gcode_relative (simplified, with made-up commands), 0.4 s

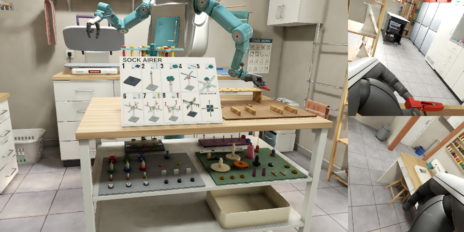R 377 -421 1235, 5 0 -100, 100 0 5, 27, tips 15 18 124, 15 76 125, 6 44 75. L -86 610 954, 53 70 -48, 80 -60 0, 7, tips 15 -31 124, 15 -61 125, 6 -45 63. Base. Camera 1550 1126 1208, -78 -57 -27, -59 80 2

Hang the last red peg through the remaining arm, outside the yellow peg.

T1 G91 G1 X0.0 Y0.0 Z0.0 A0.0 B0.0 C0.0 S26.9
T2 G91 G1 X61.5 Y-56.5 Z50.3 A-7.6 B6.4 C11.5 S0.0
